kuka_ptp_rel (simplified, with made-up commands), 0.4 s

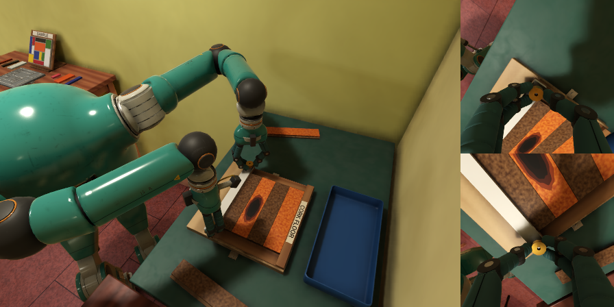R joints 134 -8 -69 57 90 -95 97, 357 281 35, 0 0 -100, 100 -6 0, 14, tips 0 -15 144, 12 15 146, -12 16 146. L joints -40 70 79 135 98 -96 -95, 236 476 35, 0 0 -100, 40 92 0, 14, tips 0 16 145, 12 -15 146, -12 -14 146. Torso joints 299. Base. Camera 700 172 585, -66 34 -68, 49 87 -5

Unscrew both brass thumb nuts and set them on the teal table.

R: PTP_REL {A1 -0.41, A2 0.51, A3 0.04, A4 0.85, A5 -0.06, A6 0.28, A7 -50.49}
R: GRIP(0.0)
R: SET_thumb({thumb_x 0.0, thumb_y 2.1, thumb_z -0.4})
R: SET_index({index_x 0.0, index_y -0.2, index_z -0.9})
R: SET_middle({middle_x 0.0, middle_y -1.7, middle_z -0.9})
L: PTP_REL {A1 -3.94, A2 0.11, A3 1.43, A4 0.08, A5 0.48, A6 2.82, A7 49.80}
L: GRIP(0.0)
